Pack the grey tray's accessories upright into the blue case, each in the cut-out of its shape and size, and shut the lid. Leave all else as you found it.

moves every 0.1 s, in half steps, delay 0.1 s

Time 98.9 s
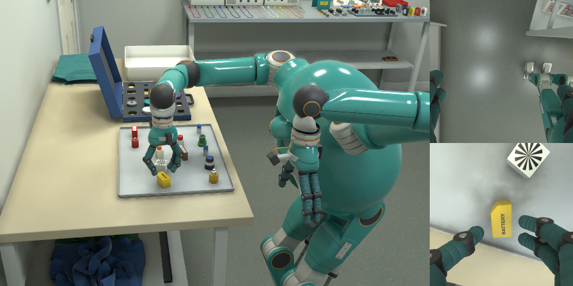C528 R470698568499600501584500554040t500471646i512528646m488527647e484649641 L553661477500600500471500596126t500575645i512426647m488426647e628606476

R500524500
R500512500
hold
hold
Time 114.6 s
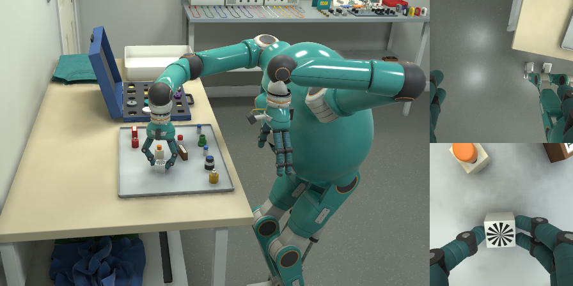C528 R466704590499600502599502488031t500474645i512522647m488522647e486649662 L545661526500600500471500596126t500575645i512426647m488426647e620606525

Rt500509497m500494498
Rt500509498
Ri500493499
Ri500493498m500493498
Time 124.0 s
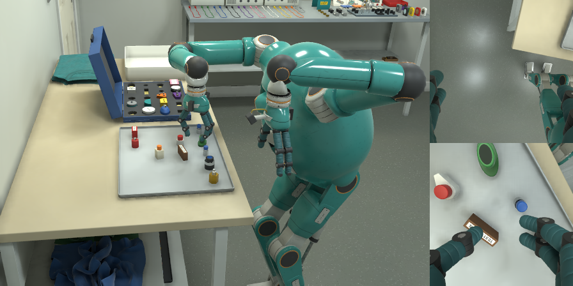C528 R495692614499600502592501461042t500470645i512529647m488529647e477646688 L545661526500600500471500596126t500575645i512426647m488426647e620606525

R549502417
R534508440498496500500
R520516465
R507518485
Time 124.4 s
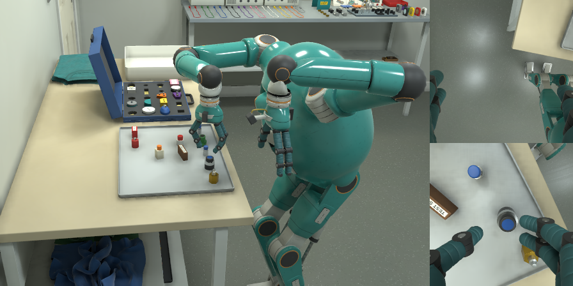C528 R504694597499600501594501467042t500470645i512529647m488529647e483645667 L545661526500600500471500596126t500575645i512426647m488426647e620606525

R502510496
hold
R500500500500500500500
hold
R500500500
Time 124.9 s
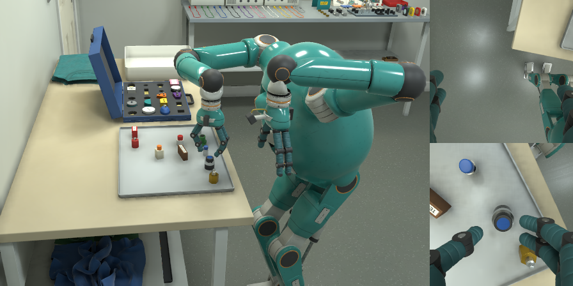C528 R504695596499600501594501466042t500470645i512529647m488529647e483646667 L545661526500600500471500596126t500575645i512426647m488426647e620606525

R502504500
R502514500
R500528500500502500500
R500538500
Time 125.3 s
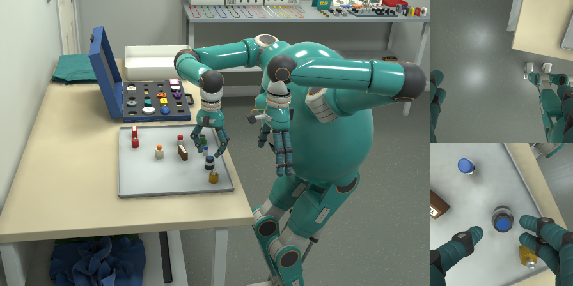C528 R505697596499600501594501466042t500470645i512529647m488529647e483648667 L545661526500600500471500596126t500575645i512426647m488426647e620606525

R500538500
R500528500
R500516500
R500508500
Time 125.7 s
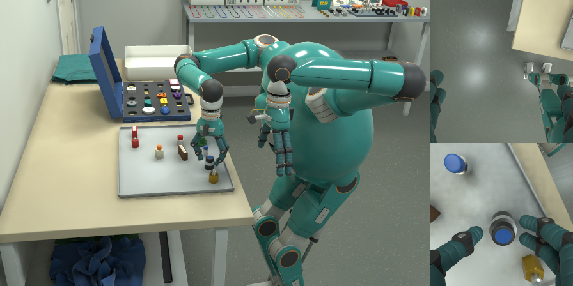C528 R505704596499600501594501466042t500470645i512529647m488529647e483651667 L545661526500600500471500596126t500575645i512426647m488426647e620606525

hold
hold
hold
Rt500505500i500495500m500495500
hold
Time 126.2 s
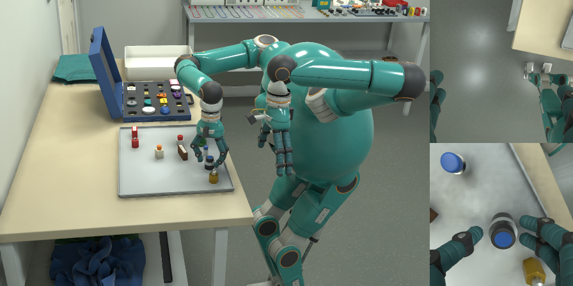C528 R505704596499600501594501466040t500471645i512528647m488528647e484651667 L545661526500600500471500596126t500575645i512426647m488426647e620606525

Rt500505500i500495500m500495500
Rt500505500i500495500m500495500
Rt500505500i500495500m500495500
Rt500505500i500495500m500495500
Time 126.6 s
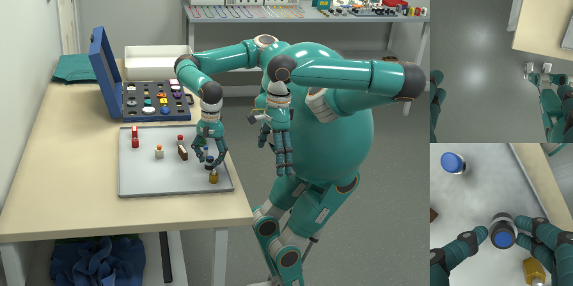C528 R505704596499600501594501466029t500477645i512523647m488523647e484651667 L545661526500600500471500596126t500575645i512426647m488426647e620606525

Rt500501500i500499500m500499500
Rt500504499i500497499m500497499
Rt500507497i500494498m500494498
Rt500509497i500493498m500493498
hold
Ri500492498m500492498
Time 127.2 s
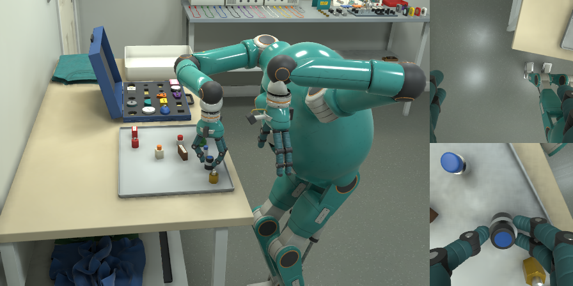C528 R505704596499600501594501466025t500478645i512521647m488521647e484651667 L545661526500600500471500596126t500575645i512426647m488426647e620606525

hold
Rt500509497
hold
R500490500
R500476500
R491456511
R478436528500502500500
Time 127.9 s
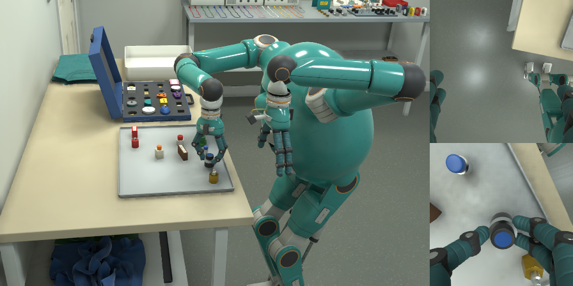C528 R505701596499600501594501466025t500478645i512521647m488521647e483650667 L545661526500600500471500596126t500575645i512426647m488426647e620606525

R461430549500506500500
R443442574502512500500
R428460589502514500500e473458598
R422478595500516500500e477462610
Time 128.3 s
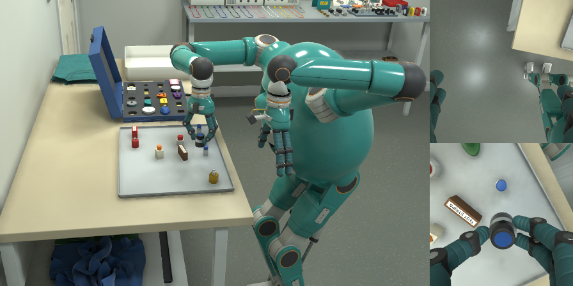C528 R493687611499600501591501459025t500478645i512521647m488521647e478641683 L545661526500600500471500596126t500575645i512426647m488426647e620606525

R422488597500518500500
R422496599500518500500
R420498600500518500500
R420500598500518500500
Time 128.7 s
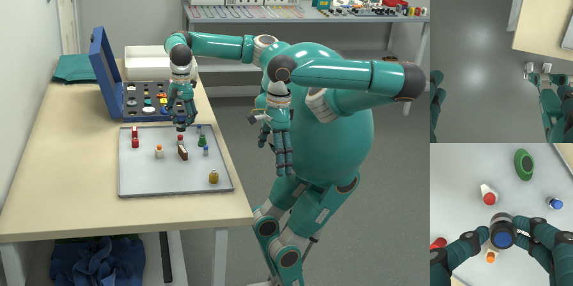C528 R478686630499600500586501448025t500478645i512521647m488521647e476639701 L545661526500600500471500596126t500575645i512426647m488426647e620607525

R420500598500518500500
R420500598502518500500
R420500600502518500500
R420500598500516500500
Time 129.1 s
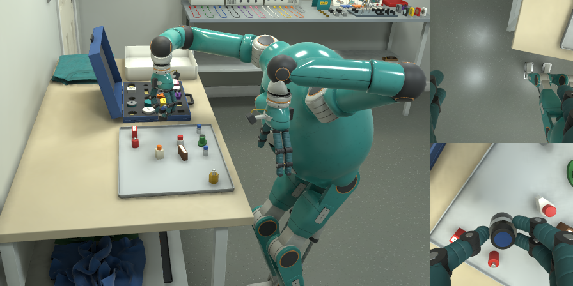C528 R461686651500600501578501437025t500478645i512521647m488521647e478639721 L545661526500600500471500596126t500575645i512426647m488426647e620607525

R422500597500516500500
R422500597500518500500
R422506597500518502500
R424514595500516502500
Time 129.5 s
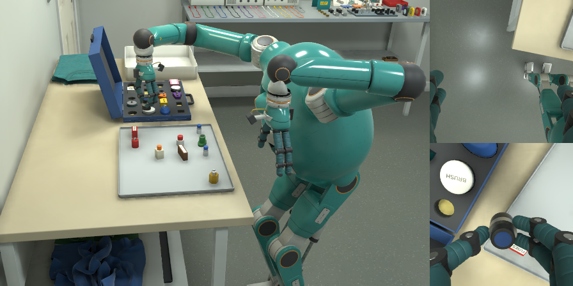C528 R444686672501600500569500428025t500478645i512521647m488521647e482638734 L545661526500600500471500596126t500575645i512426647m488426647e620607525

R434526585502512502500
R448538566502508500500
R467540540
R483536519
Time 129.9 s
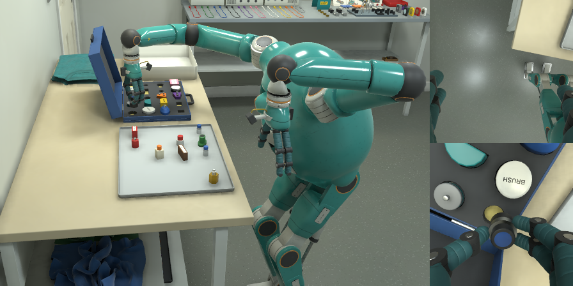C528 R430693689501600500563499423025t500478645i512521647m488521647e485641740 L545661526500600500471500596126t500575645i512426647m488426647e620607525

R494524506500500502500
R498512502
hold
hold
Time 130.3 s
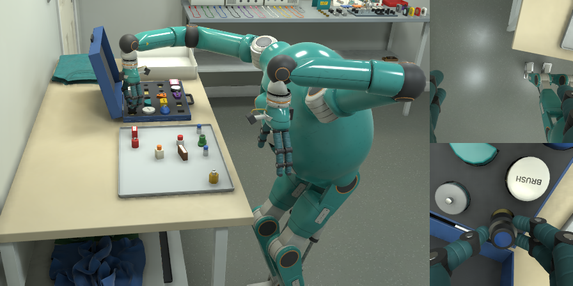C528 R430697690500600500563500423025t500478645i512521647m488521647e485643740 L545661526500600500471500596126t500575645i512426647m488426647e620607525

hold
hold
hold
R500498498
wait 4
R500504500
R500508500
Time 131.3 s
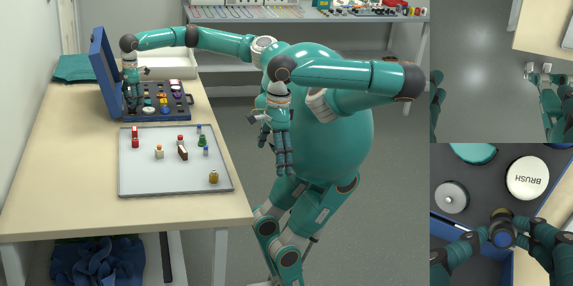C528 R429697690500600500563500423025t500478645i512521647m488521647e485643740 L545661526500600500471500596126t500575645i512426647m488426647e620607525

R502510500
R500510500
R500510500
R500510500
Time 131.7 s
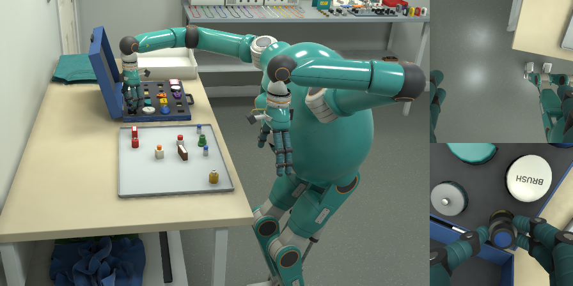C528 R429699690500600500563500423025t500478645i512521647m488521647e485643740 L545661526500600500471500596126t500575645i512426647m488426647e620607525

R500510500
R500510500
R500510500
R500510500e500496500
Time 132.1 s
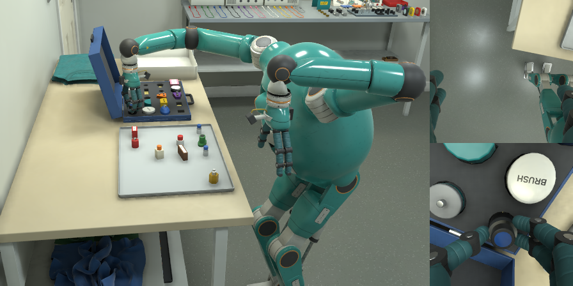C528 R430701690500600500563500423025t500478645i512521647m488521647e485645740 L545661526500600500471500596126t500575645i512426647m488426647e620607525

R500510500
R500506500
hold
hold
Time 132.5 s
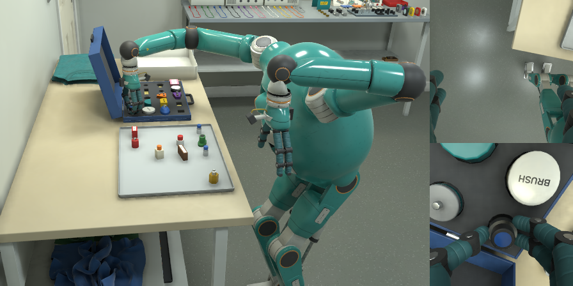C528 R430703690500600500563500423027t500477646i512521647m488521647e485644740 L545661526500600500471500596126t500575645i512426647m488426647e620607525

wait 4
R500502500
hold
hold
Rt500504499i500496499m500496499
Rt500500501i500499500m500499500
Rt500498500i500502500m500502500
Rt500497500i500503500m500503500
Rt500496500i500504500m500504500
Rt500495500i500505500m500505500
R500500500t500495500i500505500
Rt500495500i500504500
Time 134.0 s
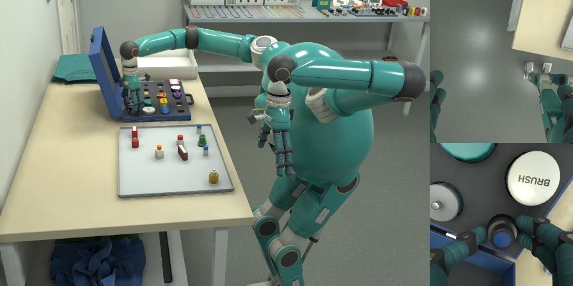C528 R430703690500600500563500423036t500473645i512526647m488526647e485644740 L545661526500600500471500596126t500575645i512426647m488426647e620607525

Ri500503500m500501500
Ri500501500
R500492500
R500476500t500501500i500499500
R505454488500498500500t500503499i500497499m500497499
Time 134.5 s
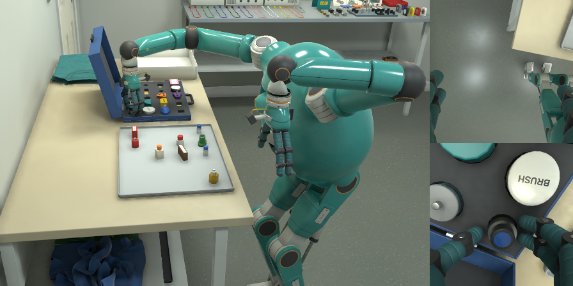C528 R430702690500600500563500423040t500470645i512528647m488527647e485644740 L545661526500600500471500596126t500575645i512426647m488426647e620607525

R514436467500494500500t500502500i500499500m500500499
R528440434500478500500
R542462403502454500500m500501500
R550482382502438500500
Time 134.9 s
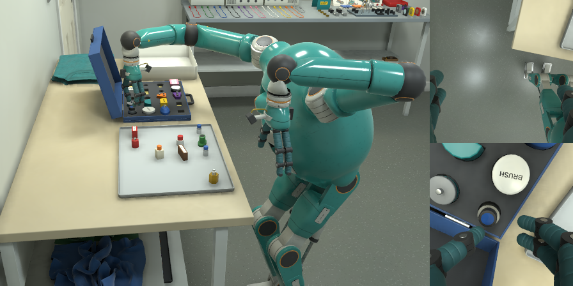C528 R433691683500600500569500427037t500472645i512527647m488526646e484640737 L545660526500600500471500596126t500575645i512426647m488426647e620607525

R552494378500432500500
R552500378500430500500
R552500378500430500500
R552500378500430500500
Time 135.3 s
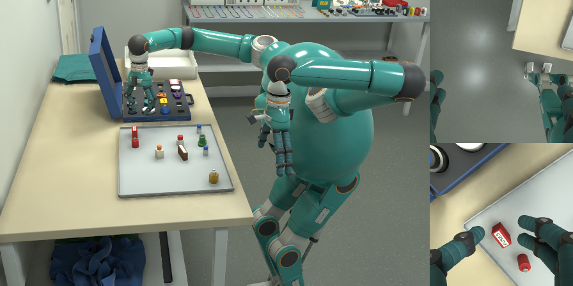C528 R444689657500600501595501468038t500472645i512527647m488526646e478641722 L545661526500600500471500596126t500575645i512426647m488426647e620607525

R552500376500430500500
R552500378500432500500
R550500380500436500500
R545506393500448500500
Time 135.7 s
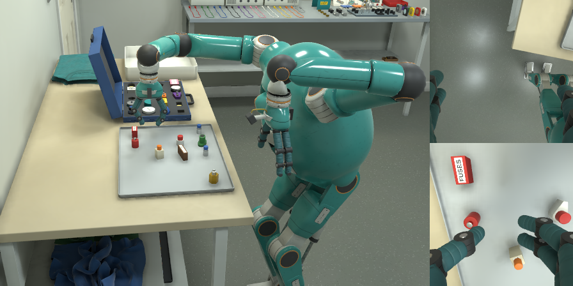C528 R456689628499600502597500526038t500472645i512527647m488526646e476641695 L545661526500600500471500596126t500575645i512426647m488426647e620607525

R538516411498468500500
R526524440498486500500
R510528473
R502524494
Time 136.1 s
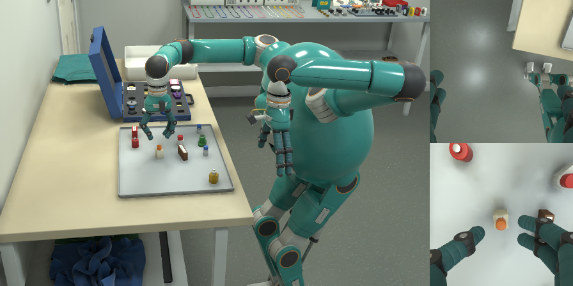C528 R463692611499600502589500546038t500472645i512527647m488526646e478643683 L545661526500600500471500596126t500575645i512426647m488426647e620607525

R500514502
hold
hold
hold
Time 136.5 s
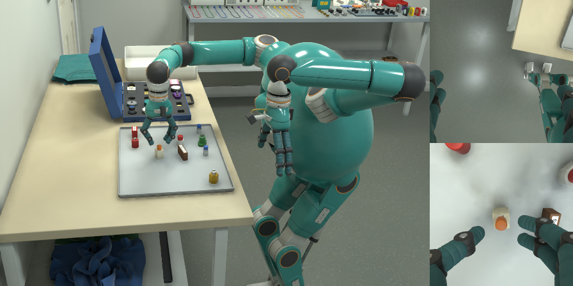C528 R463695611499600502589500545038t500472645i512527647m488526646e478644683 L545661526500600500471500596126t500575645i512426647m488426647e620607525

R500508500
R500520500
R500532500
R500538500
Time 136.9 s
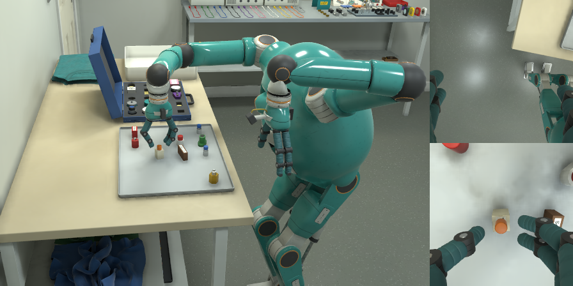C528 R463699611499600502589500545038t500472645i512527647m488526646e478646684 L545661526500600500471500596126t500575645i512426647m488426647e620607525

R500534500
R500522500
R500510500
hold
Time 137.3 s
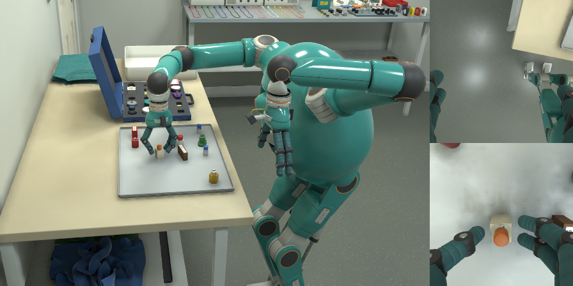C528 R463704611499600501589500545038t500472645i512527647m488526646e478649684 L545661526500600500471500596126t500575645i512426647m488426647e620607525

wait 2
Rt500505500i500495500m500496500
hold
Rt500505500i500495500m500496500
Rt500505500i500495500m500496500
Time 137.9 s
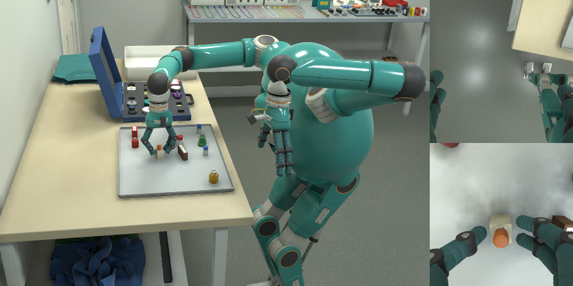C528 R463704611499600501589500545031t500475645i512524647m488524646e478649684 L545661526500600500471500596126t500575645i512426647m488426647e620607525

Rt500505500i500495500m500496500
Rt500505500i500495500m500496500
Rt500505500i500495500m500496500
Rt500499500i500499500m500496501
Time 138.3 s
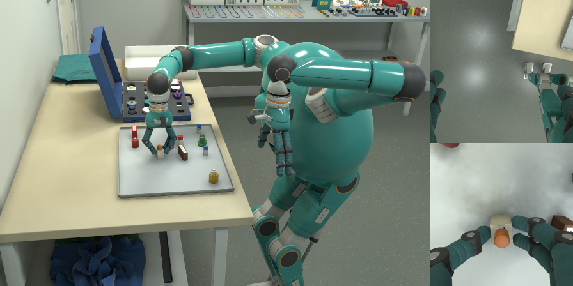C528 R463704611499600501589500545022t500480646i512519647m488520646e478649684 L545661526500600500471500596126t500575645i512426647m488426647e620607525

Rt500503499i500497499m500499500
Rt500507498i500495498m500497499
Rt500511496i500493497m500495497
hold
Ri500492498m500493498
